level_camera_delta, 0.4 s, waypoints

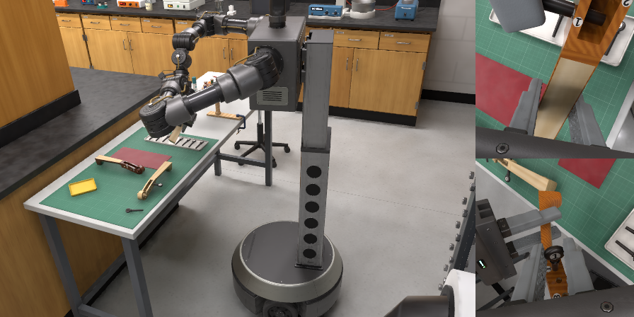R -282 733 1703, -6 82 -57, -28 54 80, 19. L -286 806 1646, -26 83 49, 90 40 -19, 28. Base. Camera 1759, -2 51 86, 100 4 0

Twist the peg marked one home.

R504502500466483507481 L497498502501498499472 B500500500
